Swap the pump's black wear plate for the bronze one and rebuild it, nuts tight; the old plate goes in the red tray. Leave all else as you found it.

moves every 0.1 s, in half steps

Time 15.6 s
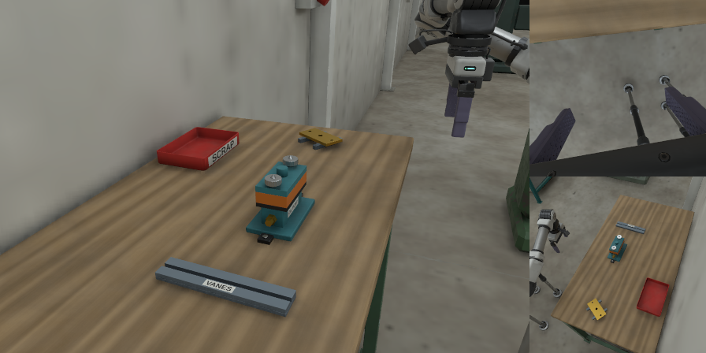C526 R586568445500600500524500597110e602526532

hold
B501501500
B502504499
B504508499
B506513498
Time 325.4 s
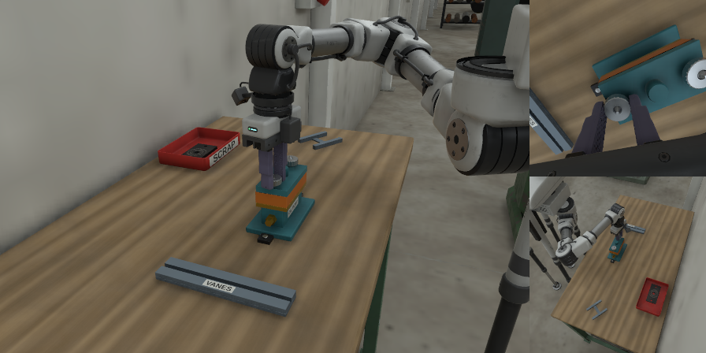C526 R500585420500600500563500577029e563534486

R500500504500622500500
R500500504501622498500e514456489
R500500504501622498500e507476494
R500500504501620498500e503492499
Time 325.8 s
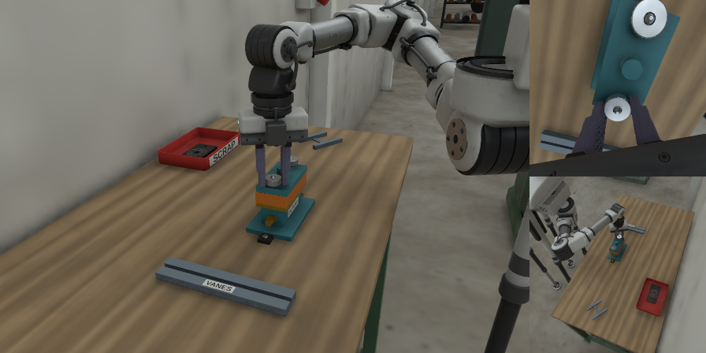C526 R500585420500600499600500505029e565526484

R500500504503620499500e500498500
R502500505501622498500e501498498
R502500505501622498500e499498497
R503500503501622498500e501494498
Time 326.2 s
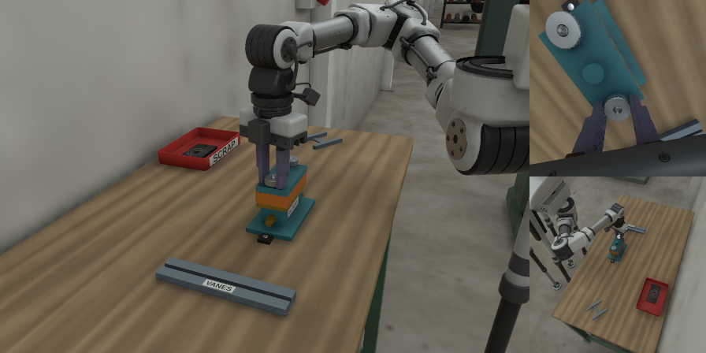C526 R500585420499600500571500430029e565526484

R503500503501620498500e500498500
R503500503501620498500e500498500
R503500503501620498500e500500500
R503500503501612498500e503490497
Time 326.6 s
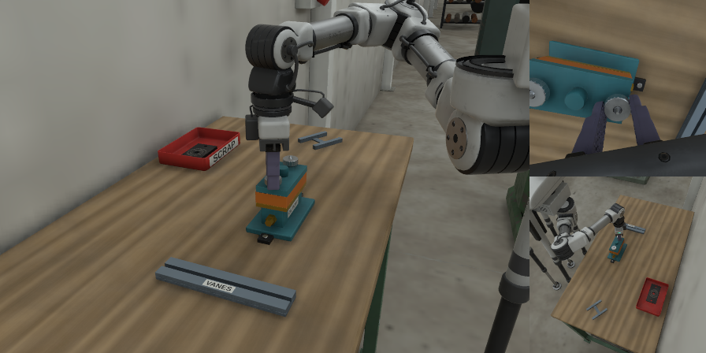C526 R500585421499600500496500400029e565526484

R504500502499596497500e499506502
R504500502499582497500e499504502
R504500502498576499500e503498499
R504500502500576500500e501506503
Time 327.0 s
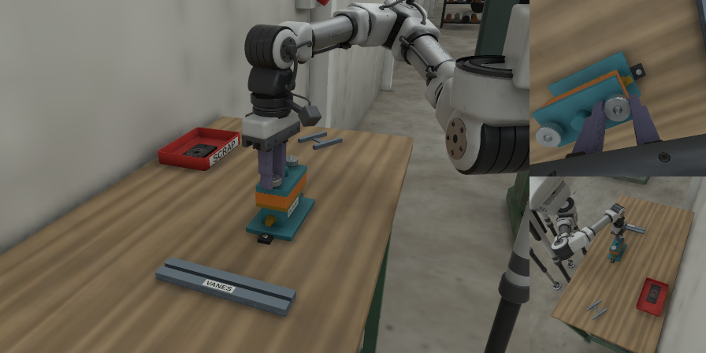C526 R500585421500600500441500419029e565525484

R502500501500578500500e501506503
R501500503501578498500e501494498
R501500503501578498500e499504502
R501500503500578500500
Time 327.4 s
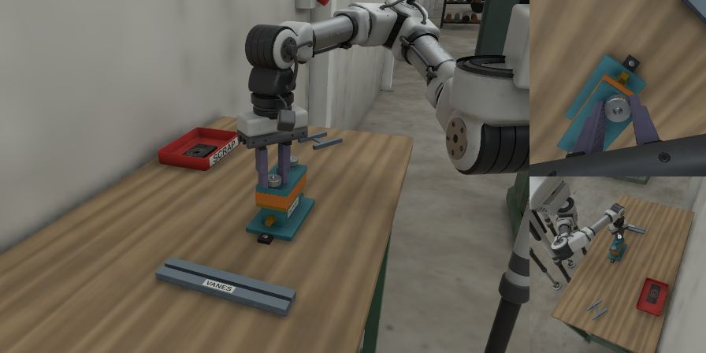C526 R500585420500600500409500459028e565526484

R501500503500578500500e506486496
R501500503500564500500
R502500501501536498500
hold
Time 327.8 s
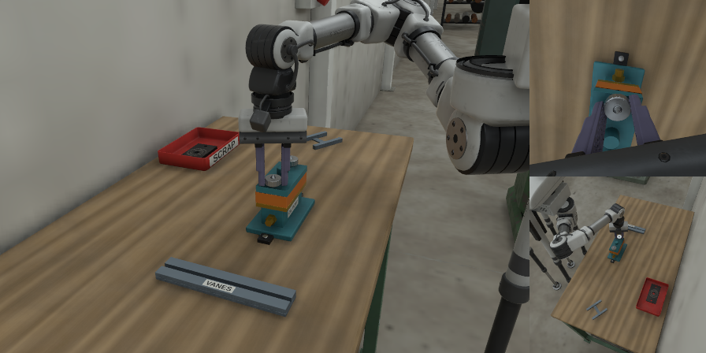C526 R500585421500600500400500499029e566523483

hold
R502500501500516500500
R500500500500534500500
R500500500500542500500e501494498
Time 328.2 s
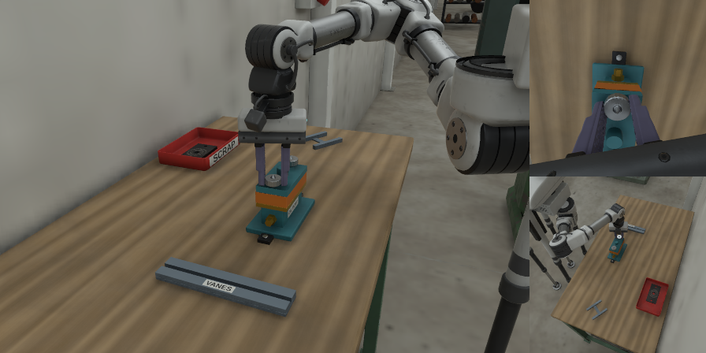C526 R500585421500600500401500510028e567522482

R500500500500542500500e495520506
R500500500500530500500
hold
hold
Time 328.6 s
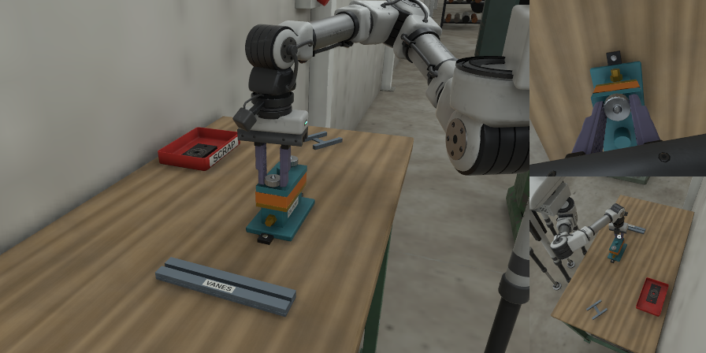C526 R500585421500600500404500528029e566524483

R500500500500502500511
hold
hold
hold
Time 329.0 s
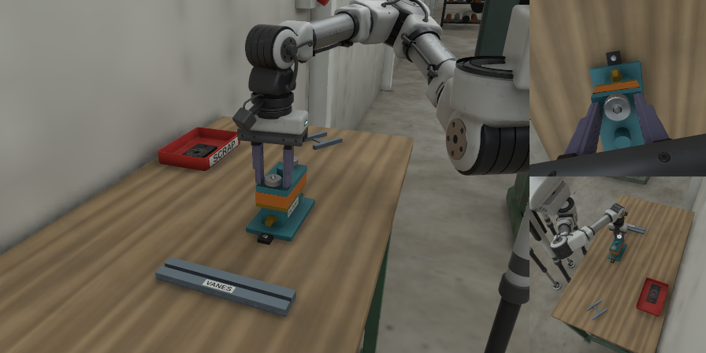C526 R500585421500600500404500529040e566524483

R500496500
R500480500
R503458499500500500540e505490498
R511432500e515482496
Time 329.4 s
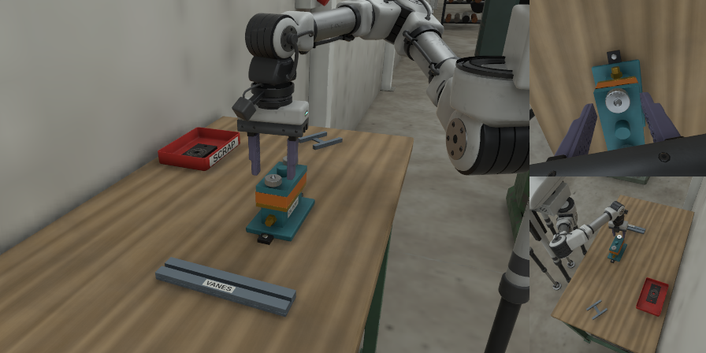C526 R500580421500600500404500529061e566523483

R528418501
R555424505
R580440507
R591458508
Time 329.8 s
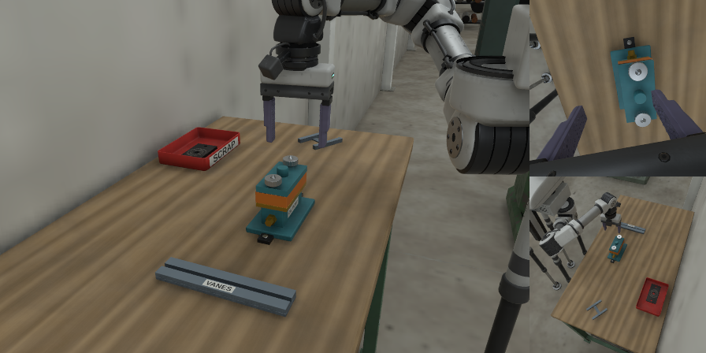C526 R512565422499600501404499529080e577518482

R587470506e576514506
R567482506
R547488503
R525494502
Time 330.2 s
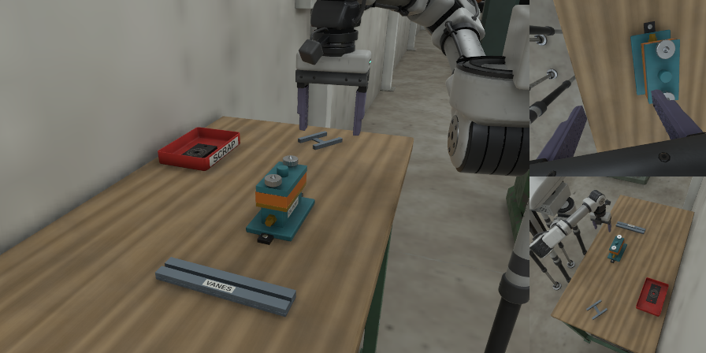C526 R524561423499600501404499529080e590521483

hold
hold
hold
hold
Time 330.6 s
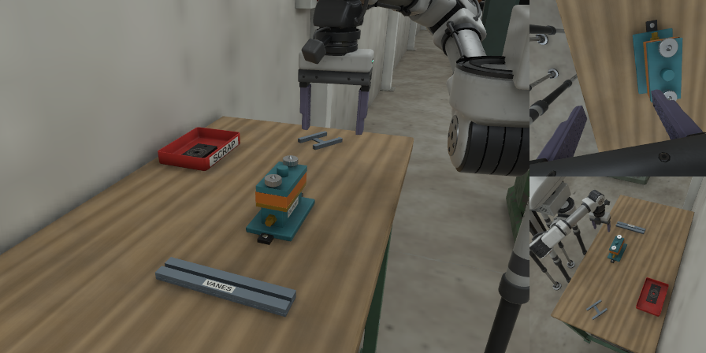C526 R525561423500600500404500529080e590521483

hold
hold
hold
hold
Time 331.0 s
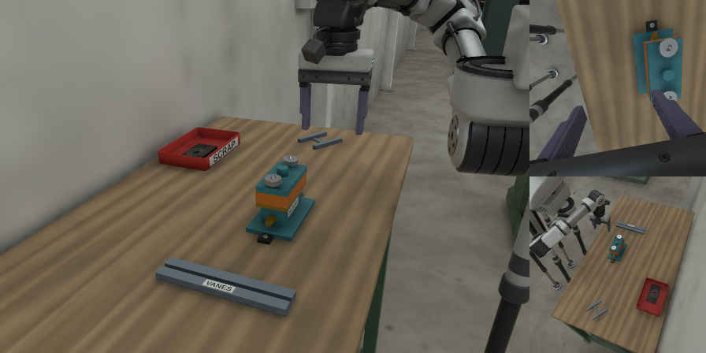C526 R525561423500600500404500529080e590521483

hold
hold
hold
hold
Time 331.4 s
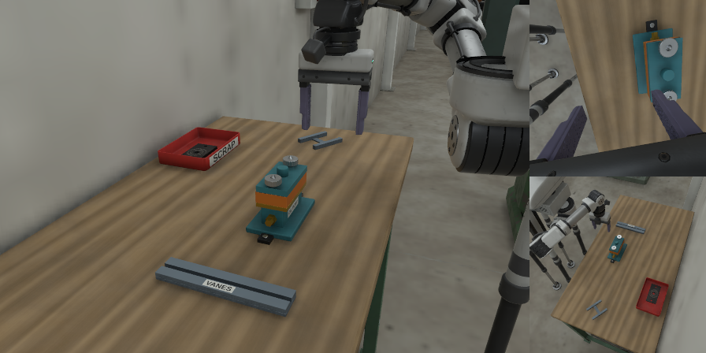C526 R525561423500600500404500529080e590521483

done
